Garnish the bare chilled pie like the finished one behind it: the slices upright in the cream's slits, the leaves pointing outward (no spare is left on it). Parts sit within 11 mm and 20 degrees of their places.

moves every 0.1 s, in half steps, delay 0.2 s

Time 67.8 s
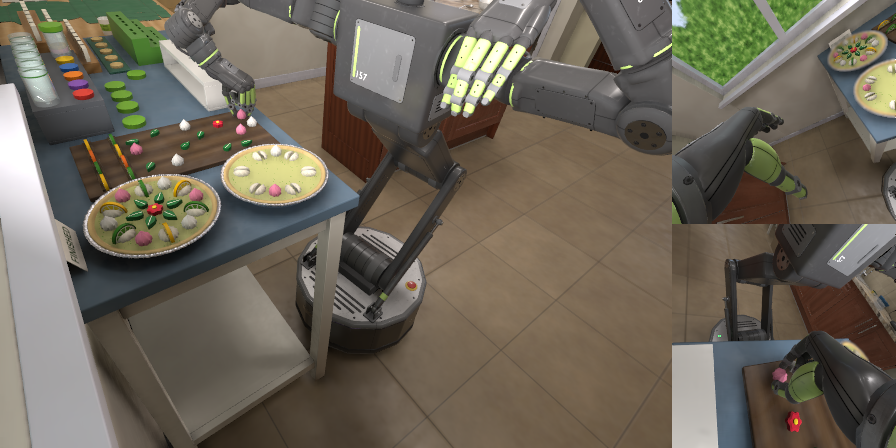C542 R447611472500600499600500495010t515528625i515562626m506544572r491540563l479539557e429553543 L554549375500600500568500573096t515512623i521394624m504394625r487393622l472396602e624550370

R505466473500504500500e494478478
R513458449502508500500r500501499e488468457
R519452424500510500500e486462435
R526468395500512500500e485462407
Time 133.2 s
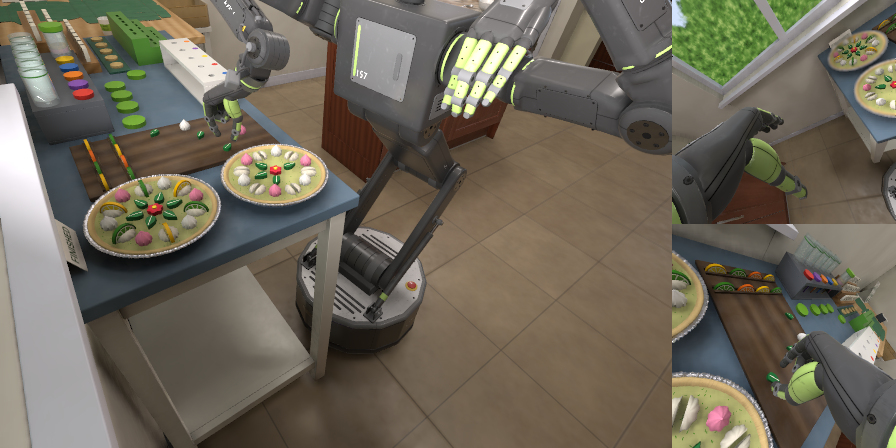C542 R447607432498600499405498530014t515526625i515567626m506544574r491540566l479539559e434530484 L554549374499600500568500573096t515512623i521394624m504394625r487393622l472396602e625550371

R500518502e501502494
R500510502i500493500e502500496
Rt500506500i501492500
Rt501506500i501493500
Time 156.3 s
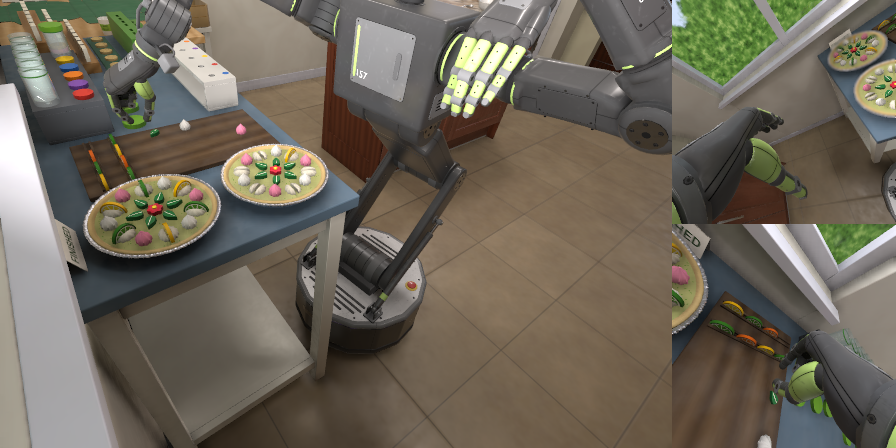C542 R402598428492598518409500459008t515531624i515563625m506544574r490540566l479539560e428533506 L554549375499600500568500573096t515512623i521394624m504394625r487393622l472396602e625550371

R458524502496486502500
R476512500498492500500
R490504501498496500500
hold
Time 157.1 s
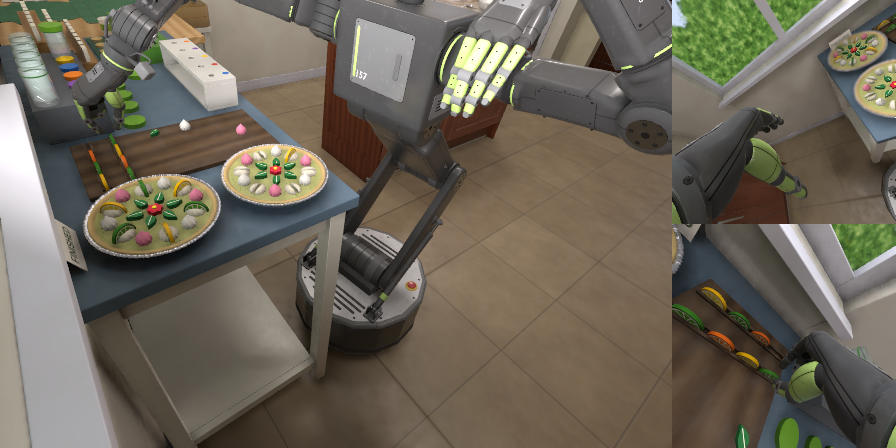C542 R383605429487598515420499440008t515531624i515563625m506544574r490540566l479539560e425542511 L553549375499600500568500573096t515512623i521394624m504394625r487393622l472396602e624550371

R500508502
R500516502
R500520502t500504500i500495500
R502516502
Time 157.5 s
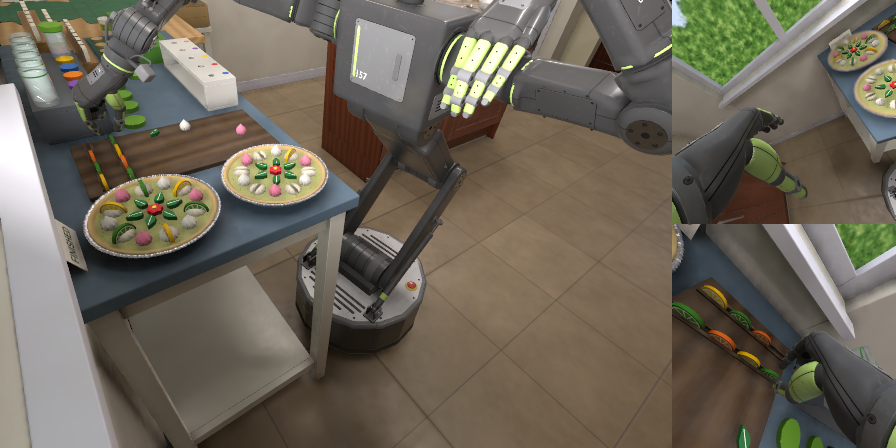C542 R383607429487598515420499440008t515531624i515563625m506544574r490540566l479539560e425543511 L553549375500600500568500573096t515512623i521394624m504394625r487393622l472396602e624550371

R502508502i500495500
Rt500504500i501495500
R500500502i501495500
Rt500503500i501494500
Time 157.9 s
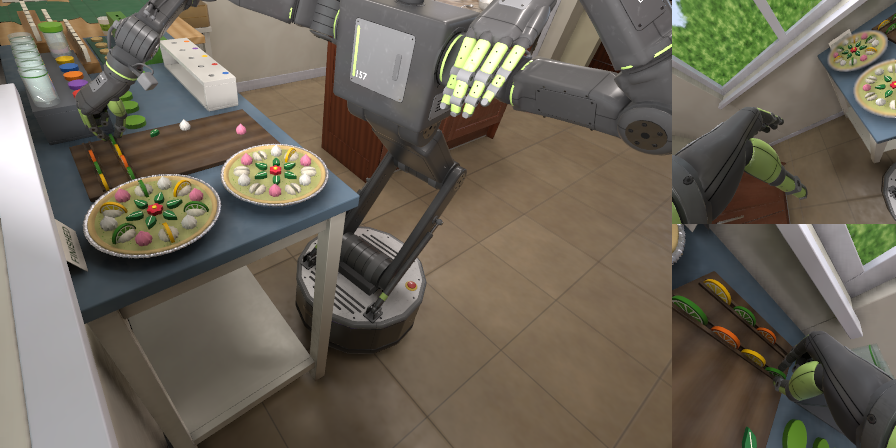C542 R383610429487598515420499440002t515534624i516558626m506544574r490540566l479539560e424544511 L553549375500600500568500573096t515512623i521394624m504394625r487393622l472396602e624550371

Rt500504500i501494499
R502496502t500502500i500497499
R502490504t501506498i501493497m500500498r500500498l500500498
R502482502t501510496i502489496m500500497r500500497
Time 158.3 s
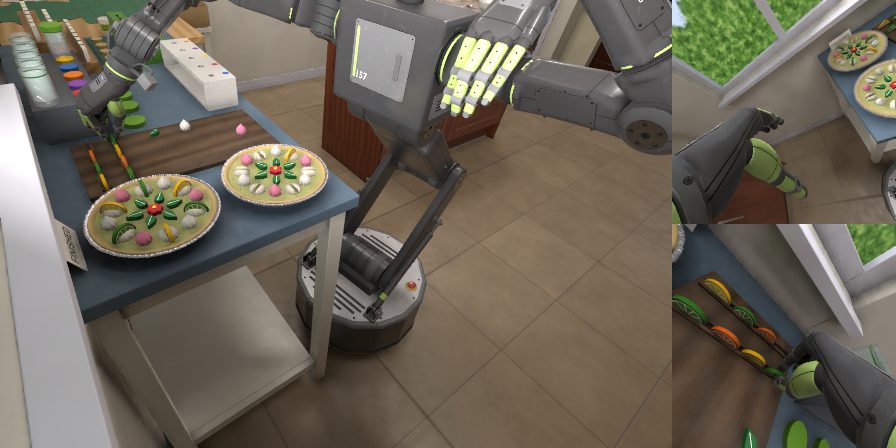C542 R383610429487598515420499440000t515537625i516554626m506544574r490540566l479539560e424544511 L553549375500600500568500573096t515512623i521394624m504394625r487393622l472396602e624550371

R500468502t501511496i502489496l501500497
R502456502t501511496i502488496m500500497r500500497
R510460501m500500497r500500497l501501497
R524470498m500500497
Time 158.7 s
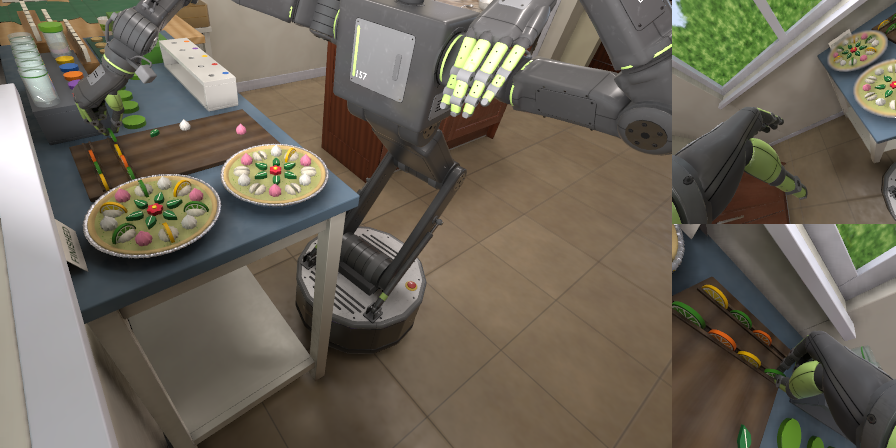C542 R383605429487598515420499440000t515538624i517554626m506544571r490540563l479539557e424543511 L553549375500600500568500573096t515512623i521394624m504394625r487393622l472396602e624550371

R544464498m500500497r500500497l500500498e506476503
R568458496500502502500m500500497r500500497l500500498e508470503
R598470493e508474497
R624488490498502502500m500500497r500501497l500501498e509474485
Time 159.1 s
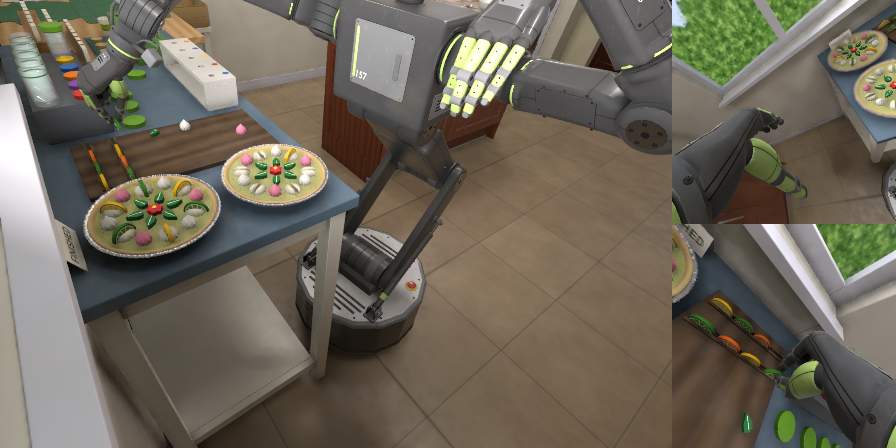C542 R390598428487598515420499440000t515538624i517554626m506544568r490540560l479539555e425539512 L553549375500600500568500573096t515512623i521394624m504394625r487393622l472396602e624550371

R642496488498504502500e511472467
R652498488e515468448
R656498489500504500500m500501498r499501499l500501499e523466429
R656496489500504502500e530466415
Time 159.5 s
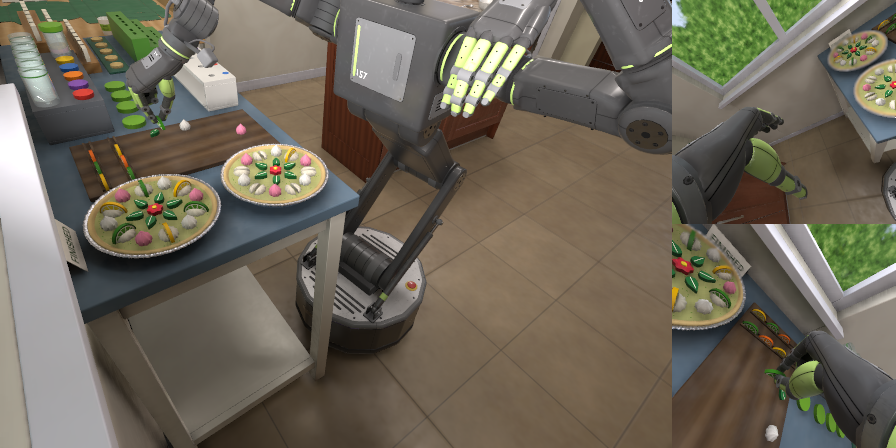C542 R418595425486598514419496442000t515538624i517554626m506544565r491541557l479540552e427533509 L554549375500600500568500573096t515512623i521394624m504394625r487393622l472396602e624550371

R648498490e537470406
R636498489500502500500t502511497r500502499l500501499e545474405
R612506491500504500500e546484413
R590512493e541492426
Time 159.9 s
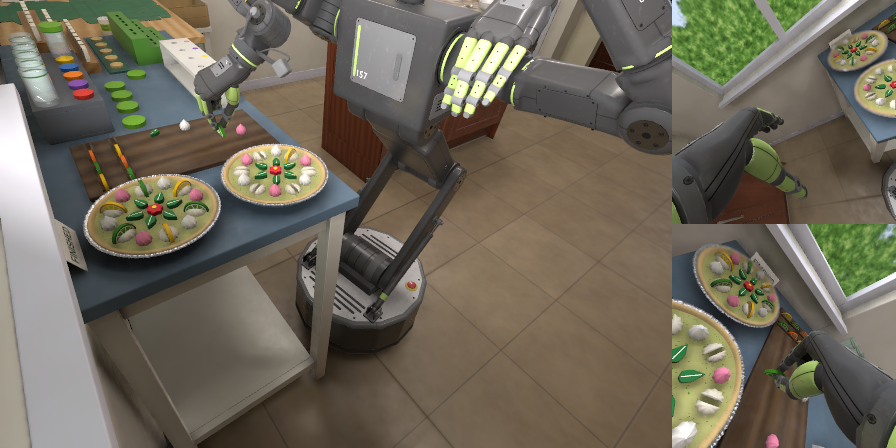C542 R447595423485598514418495444000t515538624i517554626m506545563r490542557l478541552e433526492 L554549375500600500568500573096t515512623i521394624m504394625r487393622l472396602e624550371

R560514496
R534514501
R514508503
hold
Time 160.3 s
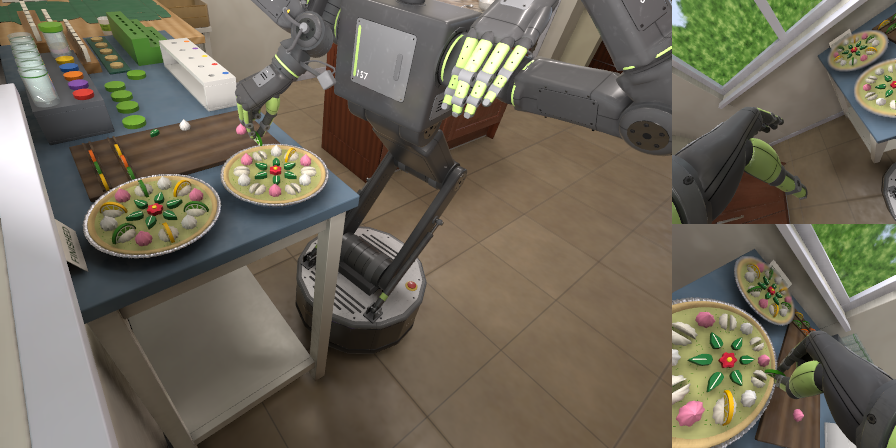C542 R468598420485598514417495445000t515538624i517554626m506545563r490543556l478542551e442524476 L554549374499600500568500573096t515512623i521394624m504394625r487393622l472396602e624549371

R500498502
hold
hold
R498512498498504498500
R495526494498508496500
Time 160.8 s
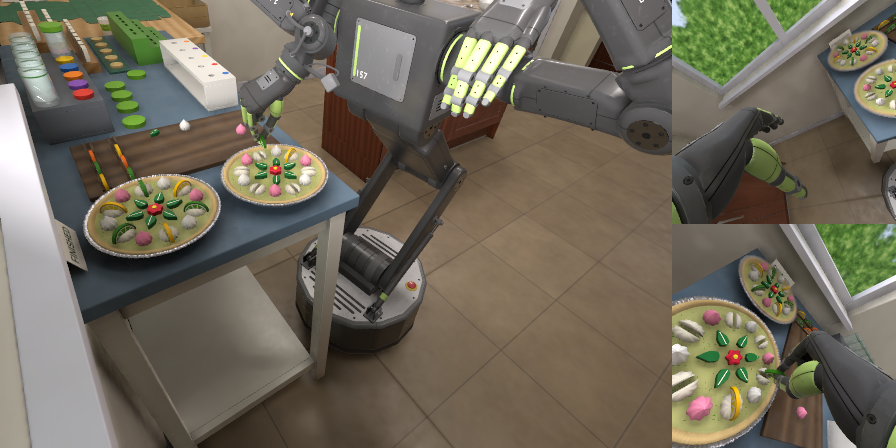C542 R470599420485598514417495445000t515538624i517554626m506545563r490543556l478542551e442524474 L554549375499600500568500573096t515512623i521394624m504394625r487393622l472396602e624549371

R498530496
R498526500
R500516504
R500508504
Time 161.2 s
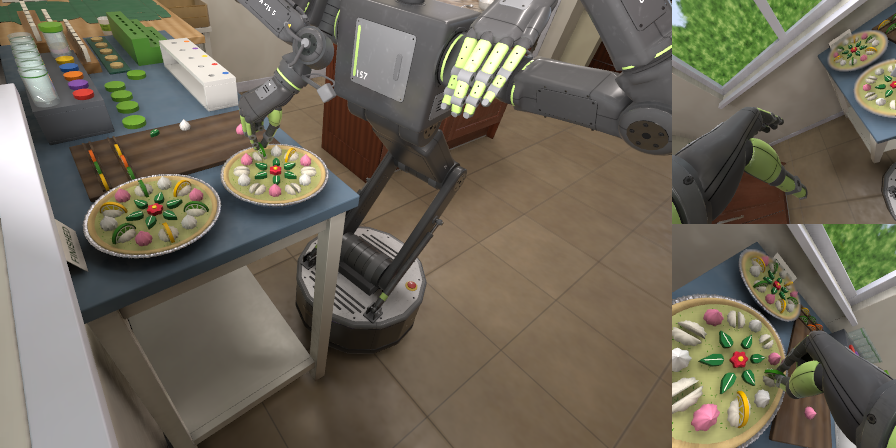C542 R469604419487598514415496448000t515538624i517554626m506545563r490543556l478542551e442527472 L554549374499600500568500573096t515512623i521394624m504394625r487393622l472396602e624550371

Rt503511496
hold
hold
hold
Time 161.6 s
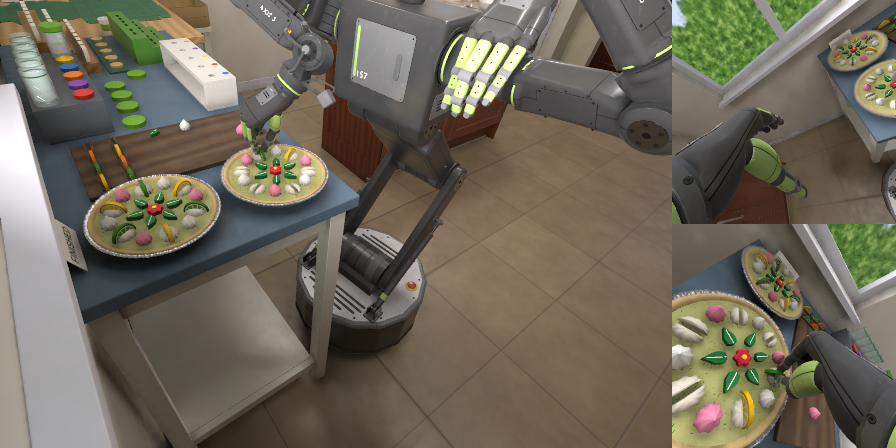C542 R469606419487598514415496448000t515538624i517554626m506545563r490543556l478542551e442529471 L554549375499600500568500573096t515512623i521394624m504394625r487393622l472396602e624550371

hold
R498498504
hold
hold
hold
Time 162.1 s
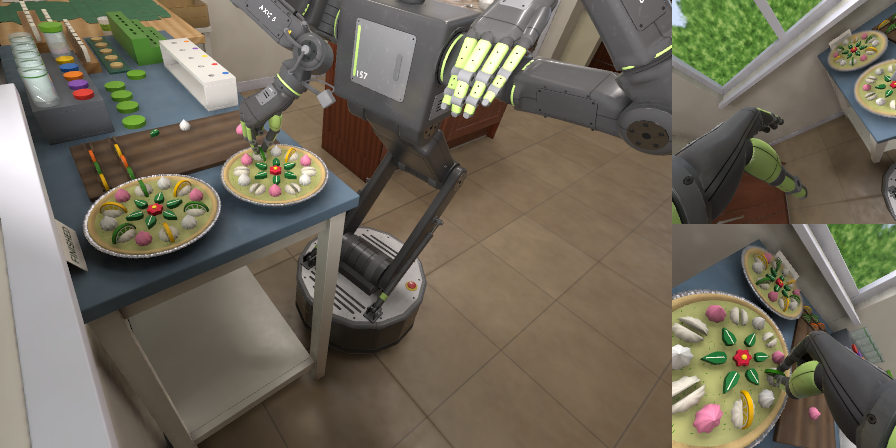C542 R469606419487598514415496448000t515538624i517554626m506545563r490543556l478542551e442529471 L554549374499600500568500573096t515512623i521394624m504394625r487393622l472396602e624549371

R498496502t501505499i500494498
R498494502t499500500i500499500
R500492502t500498500i500502500
R500492502t500496500i500504500
R500486502t501494500i499509500m500500502r500499502l500499501
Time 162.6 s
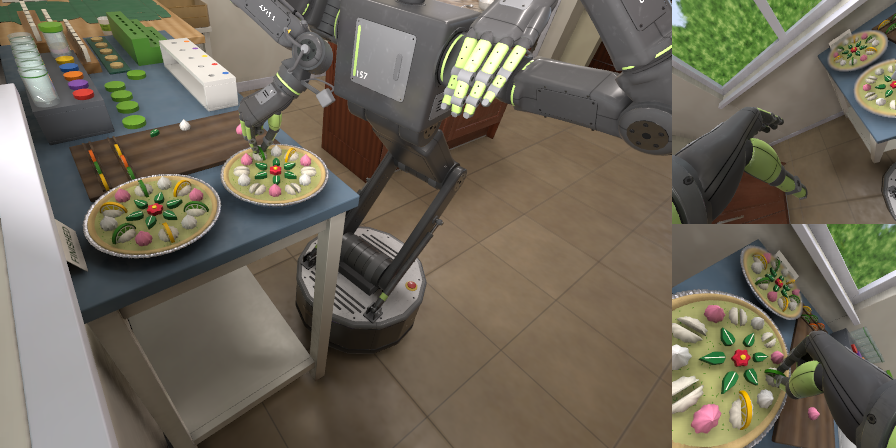C542 R469606420487598514415496448000t515537624i516554626m506545563r490543556l478542551e441529471 L554549374499600500568500573096t515512623i521394624m504394625r487393622l472396602e624549371

R500480504i499507499m500501504r500496504l501497503
R500472504t500499500i499504499m500499504r500499505l500499504
R498468502t500499500i500502500m500498507r500499503l500499503
R490472501m500498506r500501505l500499506
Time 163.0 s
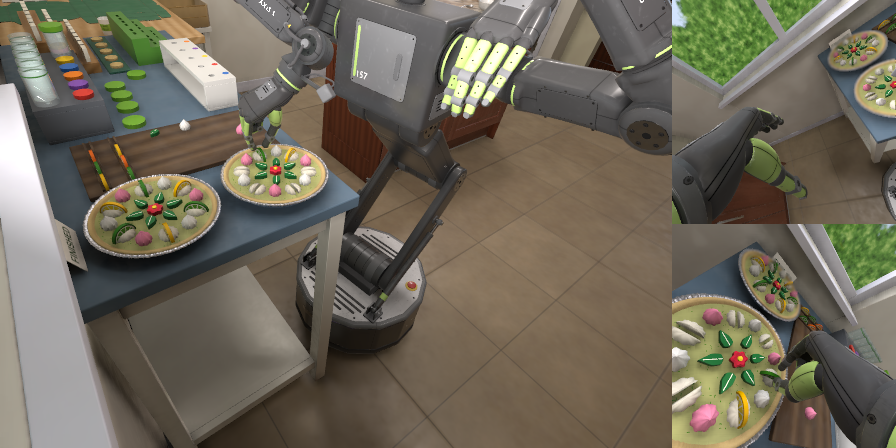C542 R469603420487598514415496448007t515532624i516561626m506545565r490542558l478541552e442527472 L554549374499600500568500573096t515512623i521394624m504394625r487393622l472396602e624549371

R478478502i500501500m500501504
R454486502498498498500m500500502e478496542
R428496503496496496500i499500500m500500502r500500502e466506560
R404500503493496495500m500500502e455520575
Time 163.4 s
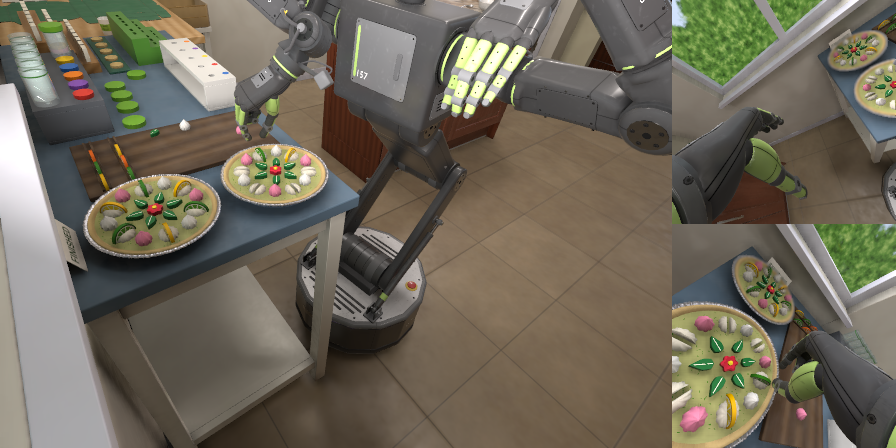C542 R467597420487598514415496448008t515531624i516563626m506544572r490541563l478539558e441525476 L554549374499600500568500573096t515512623i521394624m504394625r487393622l472396602e624549371

R386500501493496493500m500500502r500499501e456526583
R372500502493496493500r500499501l501500500
R363500501491496495500
R359500501491496495500
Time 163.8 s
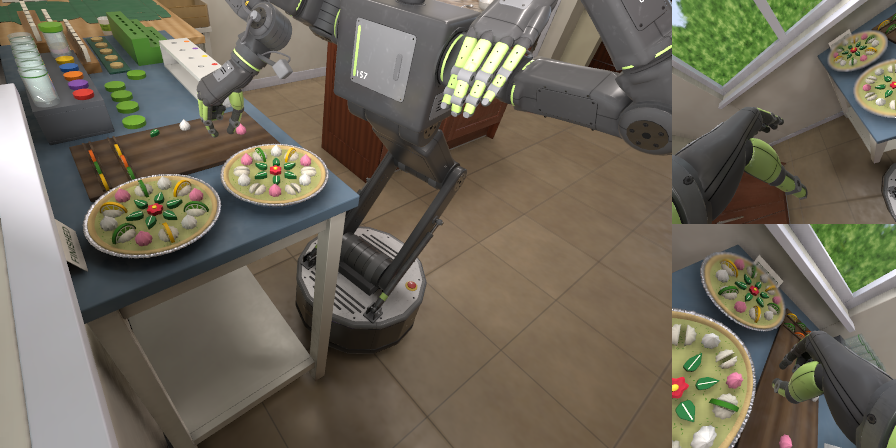C542 R447597419491599510416498446008t515531624i515564626m506544574r490541565l478539559e432528492 L554549375499600500568500573096t515512623i521394624m504394625r487393622l472396602e624549370

R361500501491496493500e483530556
R371508500491496493500
R383516499491496495500
R403526499494496497500
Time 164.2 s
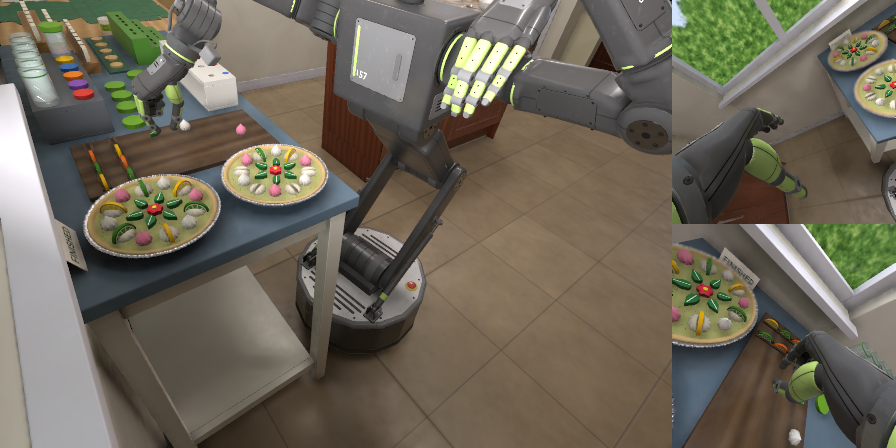C542 R416597419495600504418499443008t515531624i515563626m506544574r490540566l479539559e426536508 L554549375499600500568500573096t515512623i521394624m504394625r487393622l472396602e624550371

R428532501494496497500
R452528501
R472516501
R490506499498500500500
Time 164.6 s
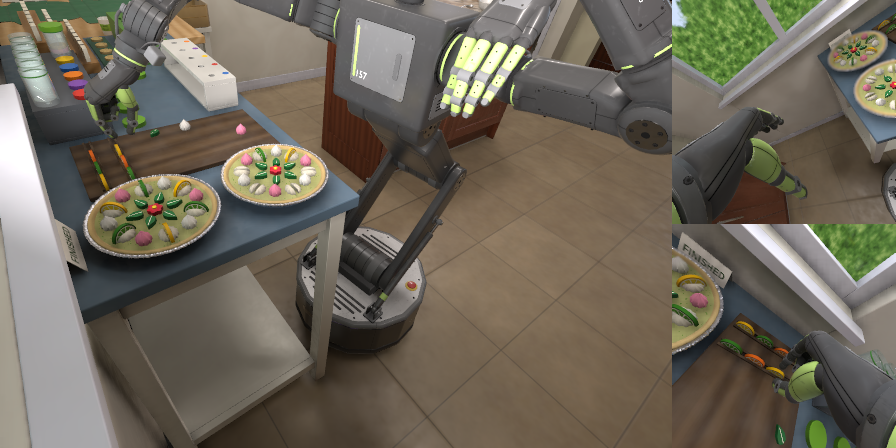C542 R394602420499600499420499441008t515531624i515563626m506544574r490540566l479539559e424543511 L553549375499600500568500573096t515512623i521394624m504394625r487393622l472396602e624550371

hold
hold
hold
hold
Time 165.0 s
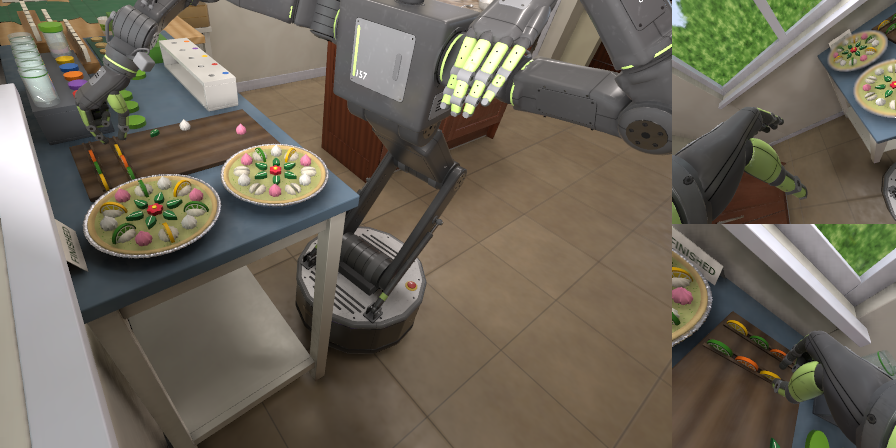C542 R390605419499600498420498440008t515531624i515563626m506544574r490540566l479539559e424545511 L554549375499600500568500573096t515512623i521394624m504394625r487393622l472396602e624550371

hold
R502498500
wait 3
R502502502
R502508502
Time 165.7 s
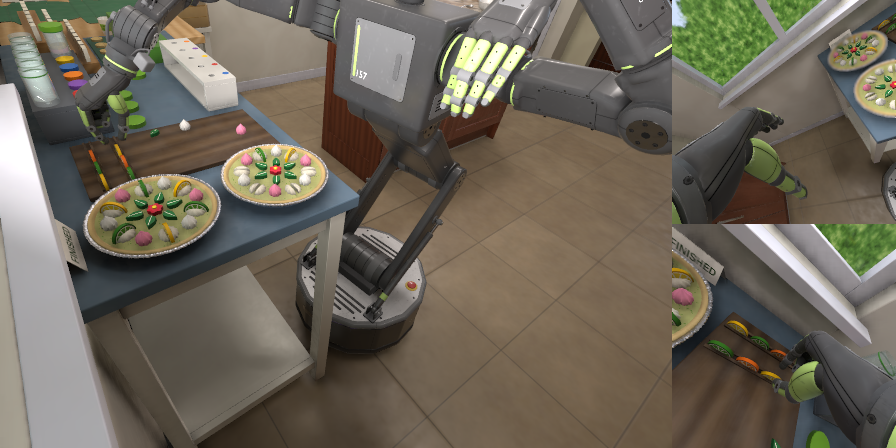C542 R390605419499600498420498440008t515531624i515563626m506544574r490540566l479539559e424545511 L553549375500600500568500573096t515512623i521394624m504394625r487393622l472396602e624550371

R502516502
R502520502t500505500i501494500e500502496
R502516502
R500508502i501493500
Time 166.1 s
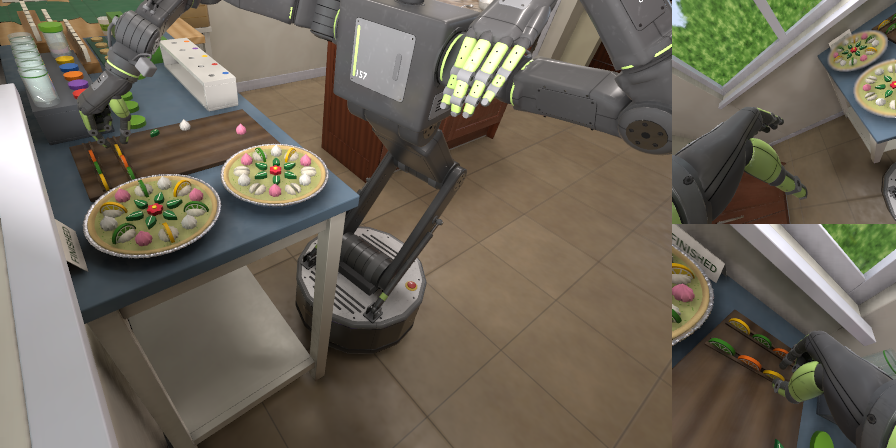C542 R391608419500600498420498440008t515531624i515563626m506544574r490540566l479539559e424546510 L553549375500600500568500573096t515512623i521394624m504394625r487393622l472396602e624550371

Rt500504500i501493500
Rt500504500i501494500
Rt500504500i501494499
Rt500502499
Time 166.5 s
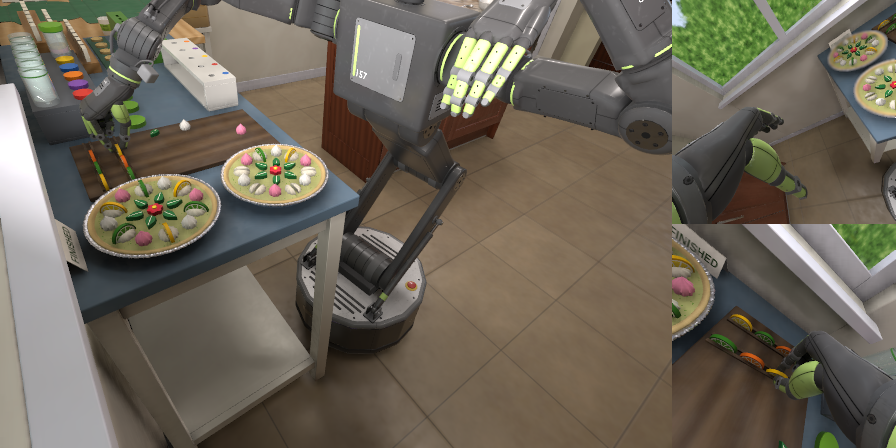C542 R391610419499600498420498440000t515536624i516556627m506544574r490540566l479539559e424546510 L553549375500600500568500573096t515512623i521394624m504394625r487393622l472396602e625550371

Rt500506498i501491497m500500498r500500499l500500499
Rt501511496i502487495m500500497r500500497l500500497
R502494502t501512496i502487495l501500497
R502486502m500500497r500500497
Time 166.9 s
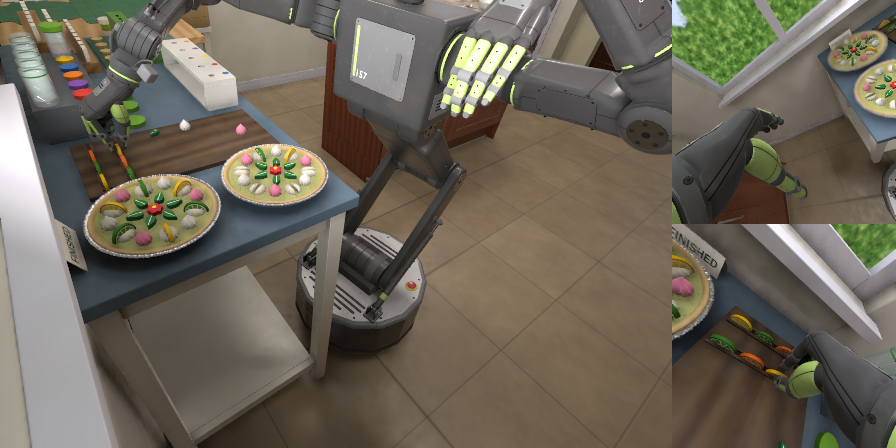C542 R391610419499600498420498440000t515536625i517554626m506544574r490540565l479539559e424546510 L553549375500600500568500573096t515512623i521394624m504394625r487393622l472396602e625550371

R502474502m500500497r500500497l501501497
R502460502m500500497
R506458501500496500500m500500497r500500497
R516466498500492500500m500500497r500500497l500500498
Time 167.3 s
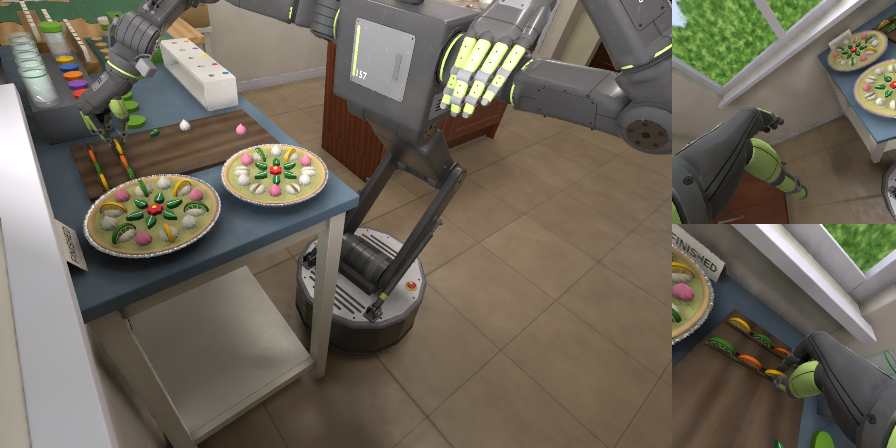C542 R391606419499600498420498441000t515537624i517553626m506544570r490540561l479539555e424545510 L553549375500600500568500573096t515512623i521394624m504394625r487393622l472396602e625550371

R536468495500484500500
R559460490500472500500m500500497r500501497l500500498e505480510
R587462486500462500500e505480512
R615480481500456500500e503490506
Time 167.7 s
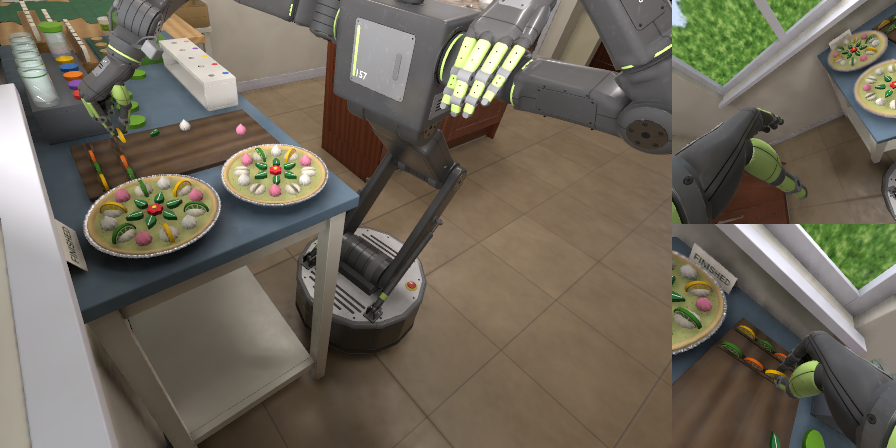C542 R396599418499600498426498433000t515537624i517553626m506544566r491540558l479540553e424543512 L553549375500600500568500573096t515512623i521394624m504394625r487393622l472396602e625550371

R634494475498450500500m500501498r499501499l500501499e502494496
R646498472498446500500e502492484
R646498474498444500500e504492474
R642498476498446500500r500502499l500501500e505492463
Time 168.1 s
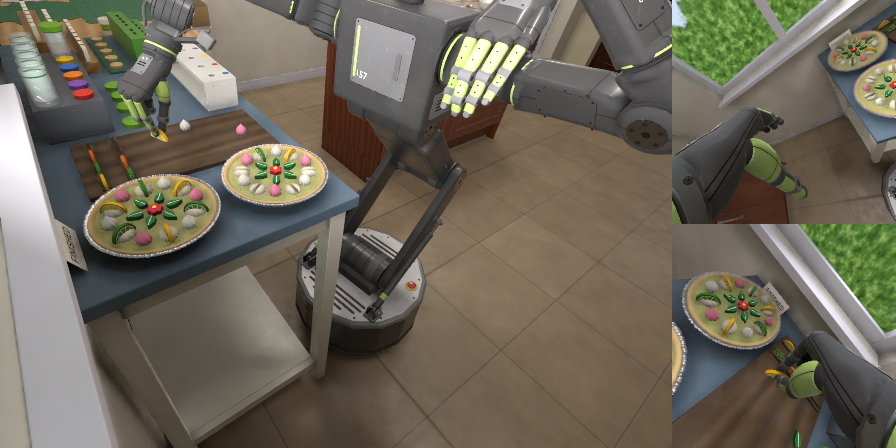C542 R422595413499600497453497412000t515537624i517553626m506544564r490541557l479540551e425540513 L554549375499600500568500573096t515512623i521394624m504394625r487393622l472396602e624550371

R626500478498452500500e504494459
R607506482498460500500e504498459
R579512488500468498500e505500465
R550514493500478498500e502506476
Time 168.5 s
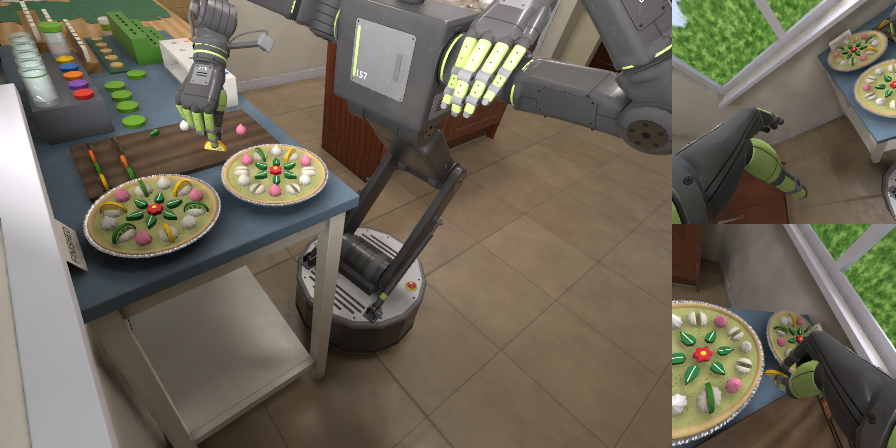C542 R452595407499600496490496401000t515537624i517553626m506545563r490543556l478541551e426538505 L554549375499600500568500573096t515512623i521394624m504394625r487393622l472396602e624550371

R524512498500490498500
hold
R500500502
R500498502498500500500
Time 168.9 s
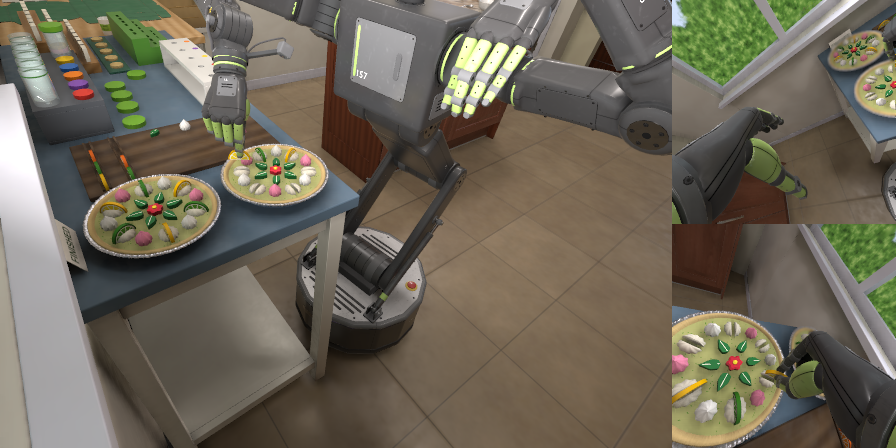C542 R462598405500600496504496400000t515537624i517553626m506545563r490543556l478542551e427539499 L554549374499600500568500573096t515512623i521394624m504394625r487393622l472396602e624550371

hold
R498498504500500500500
Rt502512496
hold
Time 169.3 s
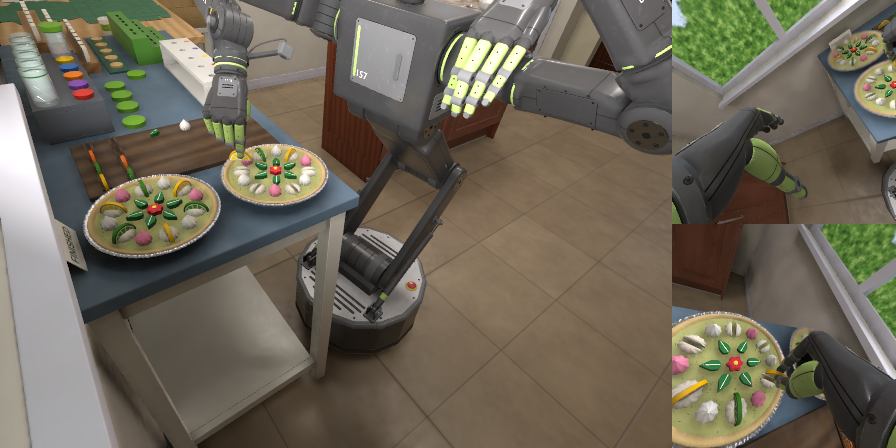C542 R462599405500600496504496400000t515537624i517553626m506545563r490543556l478542551e426539499 L554549375499600500568500573096t515512623i521394624m504394625r487393622l472396602e624550371

R500498502
hold
hold
R498498502
hold
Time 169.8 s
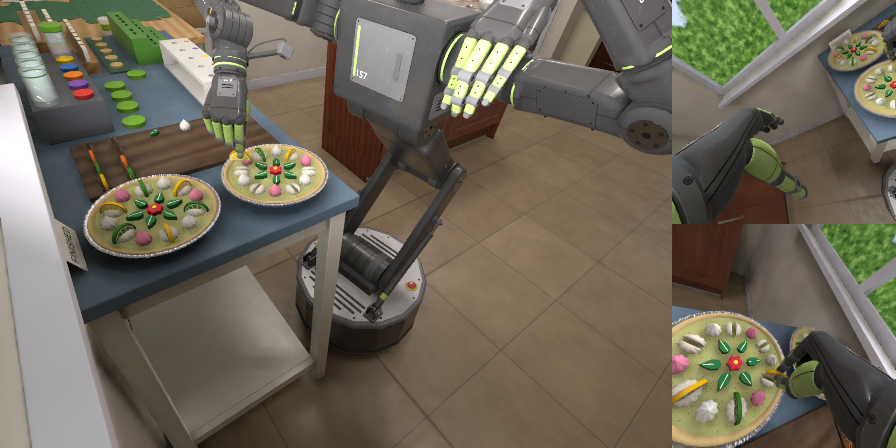C542 R462598405500600496504496400000t515537624i517553626m506545563r490543556l478542551e426539499 L554549374499600500568500573096t515512623i521394624m504394625r487393622l472396602e624550371

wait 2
R502510500506498497500
R504524498510496497500
R504528498508496499500
R502524502
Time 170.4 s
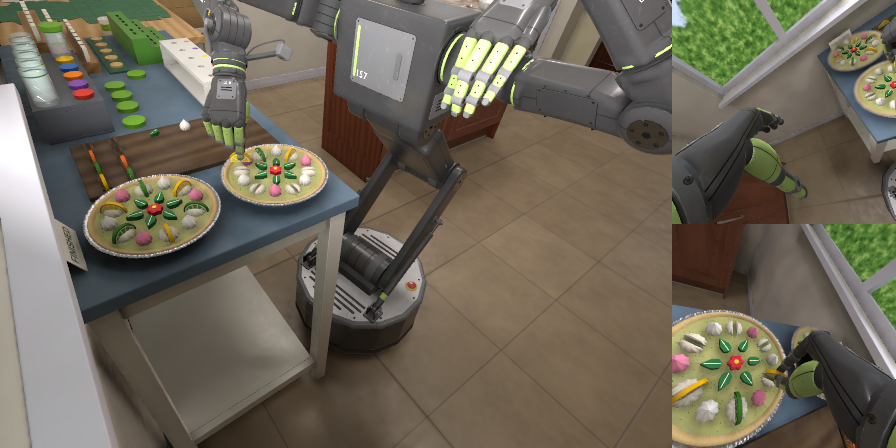C542 R462600404501600499505499400000t515537624i517553626m506545563r490543556l478542551e427539498 L554549375499600500568500573096t515512623i521394624m504394625r487393622l472396602e624550371

R500516504
R498508504
hold
hold
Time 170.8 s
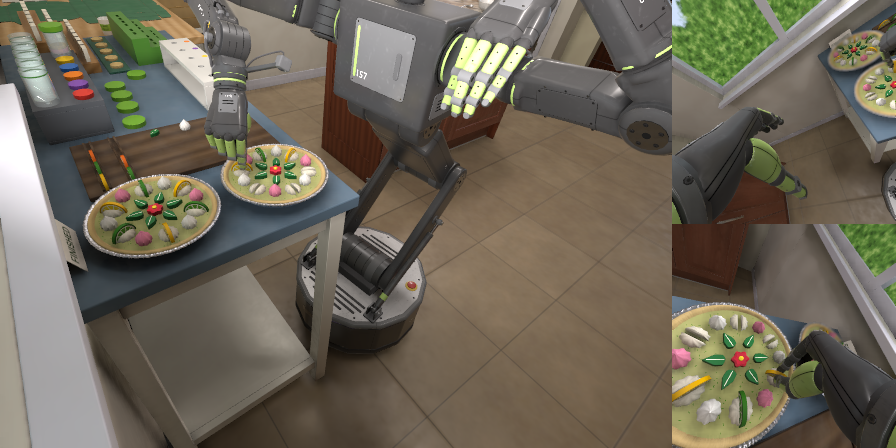C542 R462605404501600501506501400000t515537624i517553626m506545563r490543556l478542551e426542496 L554549374499600500568500573096t515512623i521394624m504394625r487393622l472396602e624550371

hold
R500496502t502506498i501494498
R500492502t500501500i500500501
R500490502t500498500i500502500
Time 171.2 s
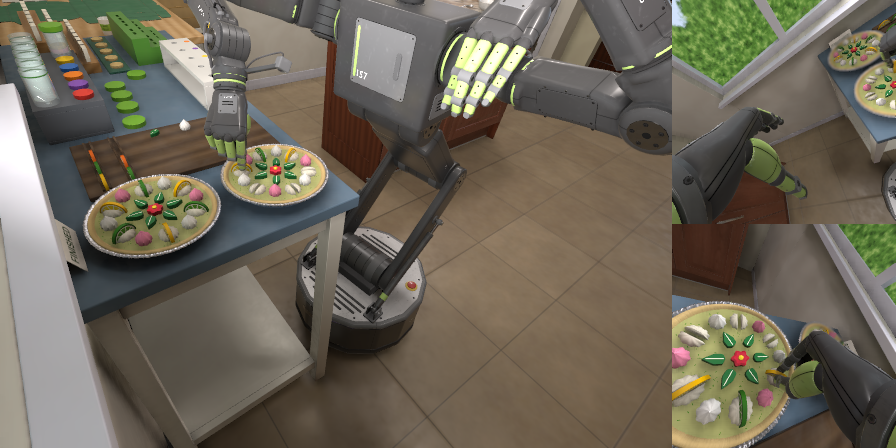C542 R462606404501600501506501400000t515537624i517553626m506545563r490543556l478542551e426542496 L554549374499600500568500573096t515512623i521394624m504394625r487393622l472396602e624550371

R500490504t500496500i500504500
R500486504t500493500i499508499m500500502r500499502l500499501
R500480502m500500504r500496503l500499504
R500472502t500499500i499504500m500499504r500499505l500499503
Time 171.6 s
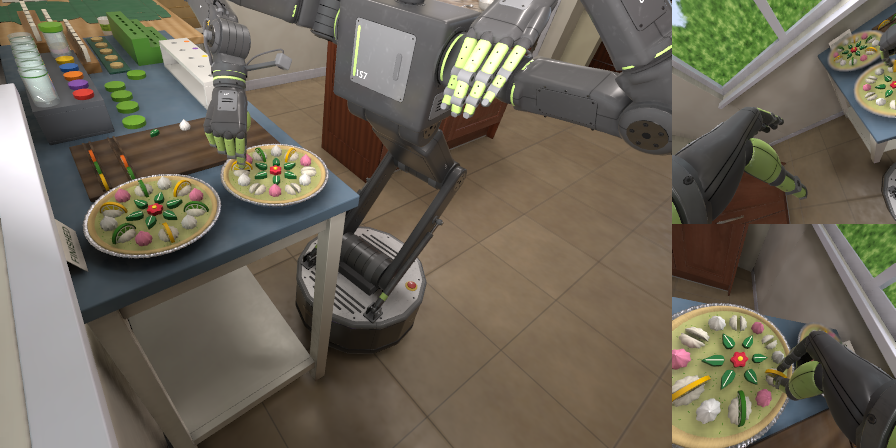C542 R462604404501600501506501400001t515535624i517556626m506545563r490543556l478542551e426541496 L554549374499600500568500573096t515512623i521394624m504394625r487393622l472396602e624550371

R498468502t500499500i499503500m500499507r500499503l501499505e505482506
R488474501500508500500i499501500m500500504r500501505l500500503e503484508
R470482499500516500500m500501504r500499505l500500503e501490508
R441490496498530500500m500500502r500499505l500500502e499494512
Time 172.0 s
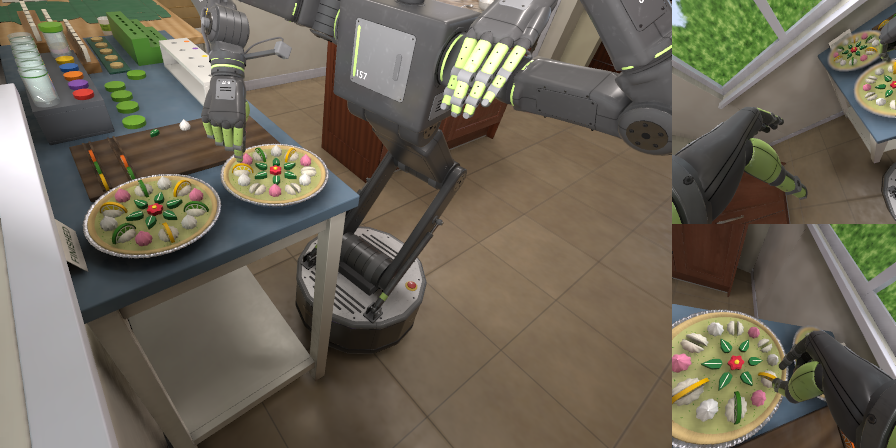C542 R462598404501600501505501400007t515531624i516563626m506544569r490541561l478540556e427539497 L554549374499600500568500573096t515512623i521394624m504394625r487393622l472396602e624550371

R413496494498544500500m500500502r500500502e497500514
R389500493498554500500m500500502r500500501e499500510
R372500490498562502500l501500501
R368500488500564502500m500500502
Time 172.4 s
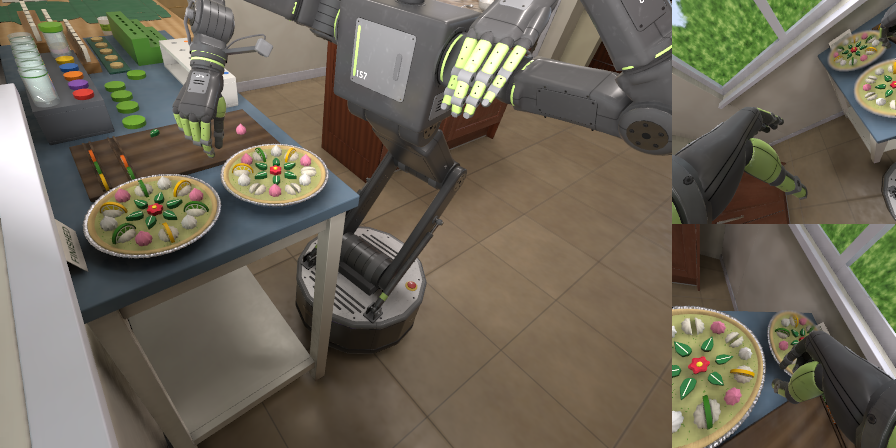C542 R447597403502600500479500402009t515530624i515563625m507544572r490540565l478540558e427538499 L554549374499600500568500573096t515512623i521394624m504394625r487393622l472396602e624550371

R372506488500564502500
R391524490500558504500l500499501
R413538492498550504500e505512463
R439536496498536504500
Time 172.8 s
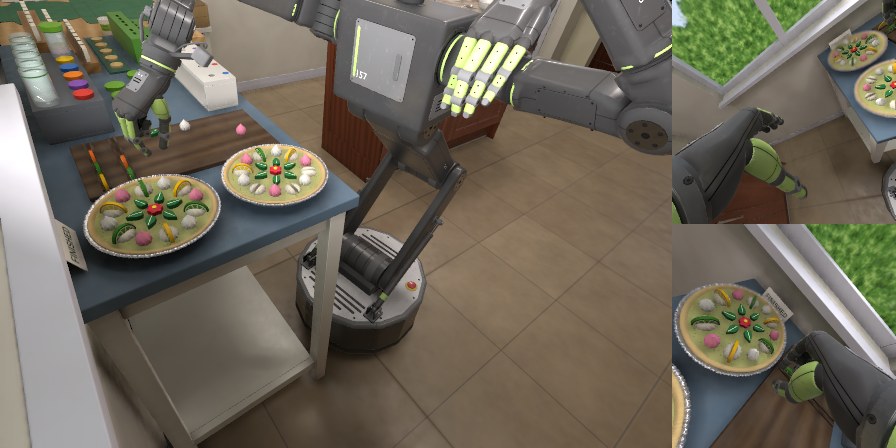C542 R418598400501600499436500423009t515530624i515563625m507544574r490540566l479540559e427538497 L554549375499600500568500573096t515512623i521394624m504394625r487393622l472396602e624550371

R464522497500522502500
R484510502
R496500502
hold
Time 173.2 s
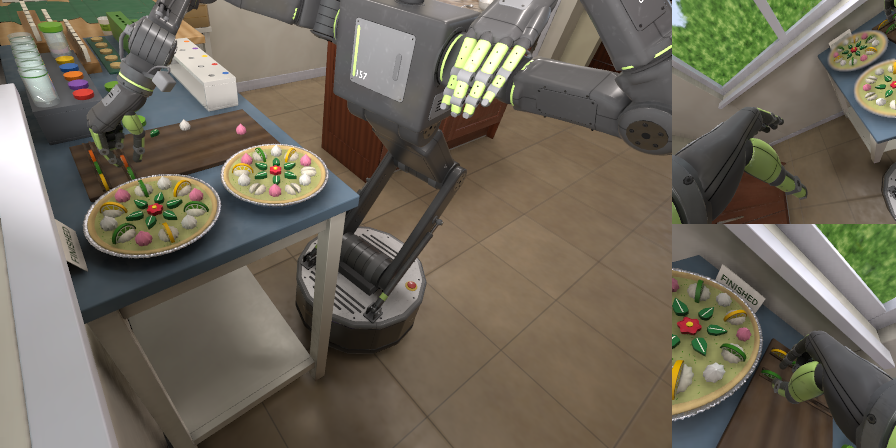C542 R406605399500600499420500440009t515530624i515563625m507544574r490540566l479539560e428541491 L554549374500600500568500573096t515512623i521394624m504394625r487393622l472396602e624550371

hold
R500504502
R500510502
R500516502
R500520502t500505500i501495500
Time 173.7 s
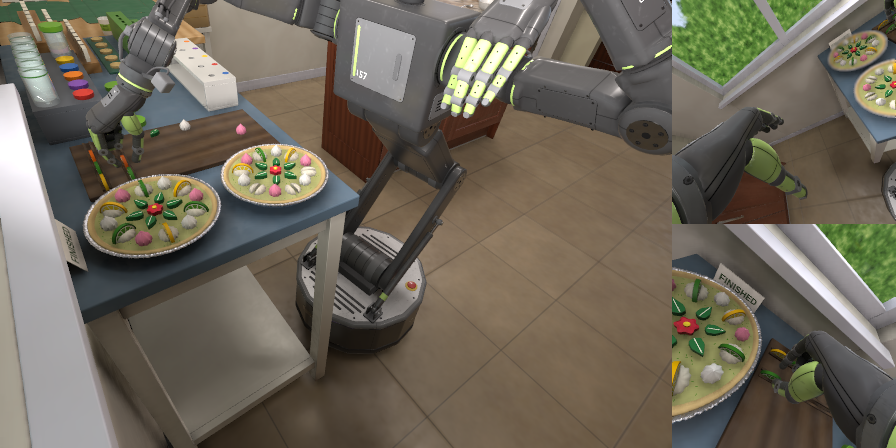C542 R406605399500600499420499440009t515530624i515563625m507544574r490540566l479539560e428542491 L554549375499600500568500573096t515512623i521394624m504394625r487393622l472396602e624550371

R500516502
R500508502i501495500
Rt499505500i500495500
R500500504i500495500
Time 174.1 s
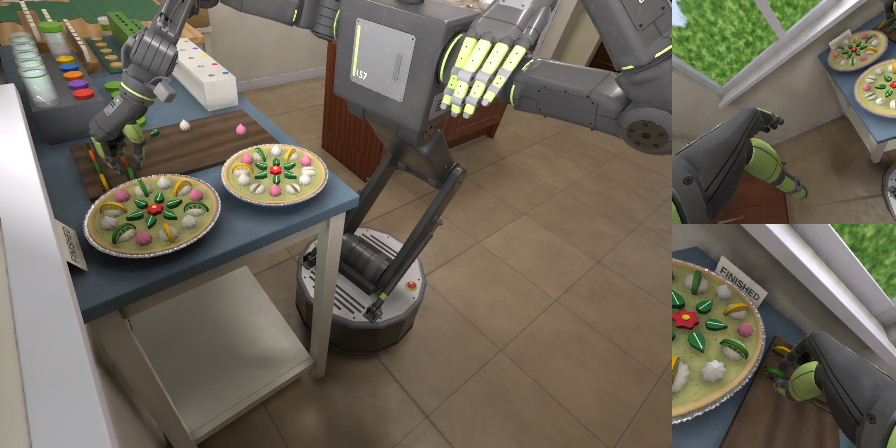C542 R406609399500600499420499440004t516533624i516560626m507544574r490540566l479539560e427544490 L554549374499600500568500573096t515512623i521394624m504394625r487393622l472396602e624550371

Rt499504500i500495500
R500498502500502500500t500502500
Rt501505498i501495498m500500499l500500499
Rt501509497i502491496m500500497r500500497l501500497
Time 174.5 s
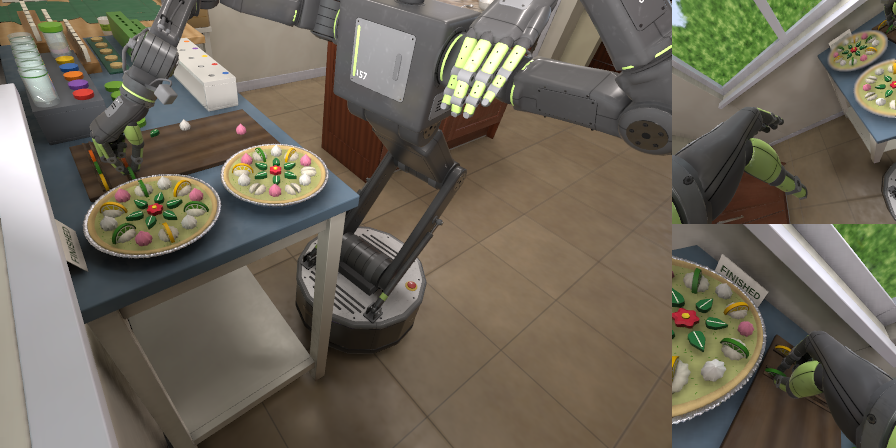C542 R406610399500600499420499440000t515537625i516556626m507544574r490540566l479539560e427544491 L554549375499600500568500573096t515512623i521394624m504394625r487393622l472396602e624550371

Rt501512495i502488495
R500492502t501511496m500500497r500500497
R500480502t501511496m500500497r500500497l501500497
R500466504m500500497r500500497
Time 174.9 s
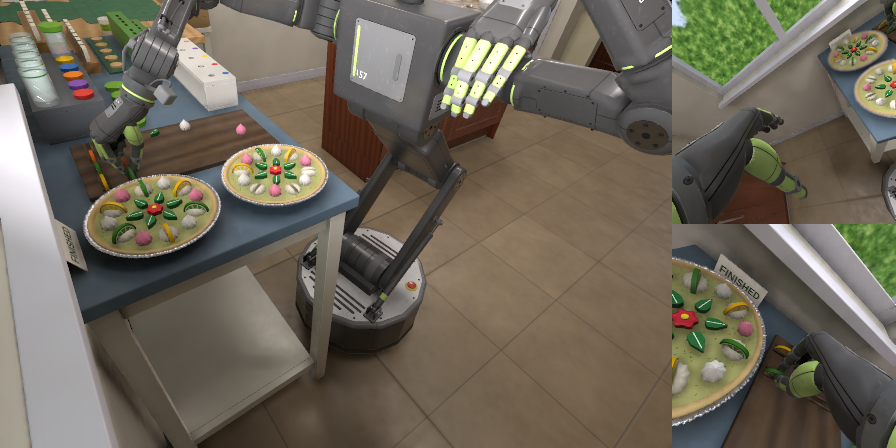C542 R406610399500600499419499441000t515538624i516555625m507544572r490540564l479539557e427544490 L554549374499600500568500573096t515512623i521394624m504394625r487393622l472396602e624550371

R502456504m500500497r500500497
R510460501500506500500m500500497r500500497l500500498e508476497
R522470500500514500500
R544464496500526502500m500500497r500501497l500501498
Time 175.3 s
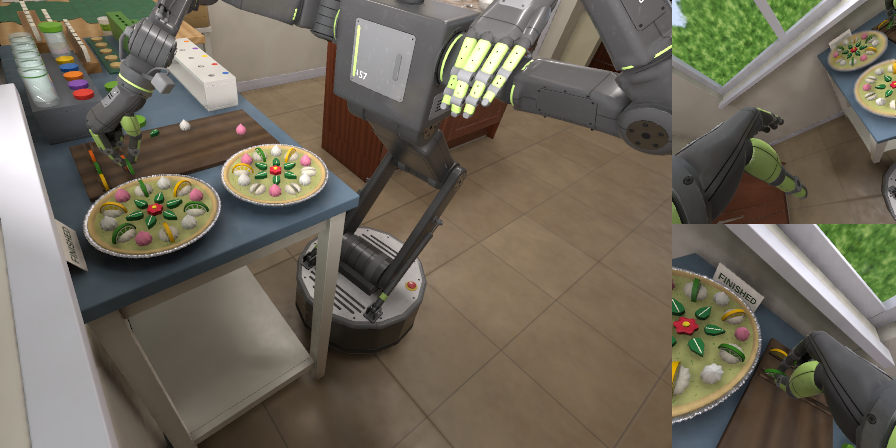C542 R406604399500600499419499441000t515539624i516555625m507544569r491540560l480539555e428542491 L554549375499600500568500573096t515512623i521394624m504394625r487393622l472396602e624550371

R568458494498536502500
R596468491498546502500m500500497
R617486489500556502500r499501499l500501499e554468414
R633496485500562502500e571474397
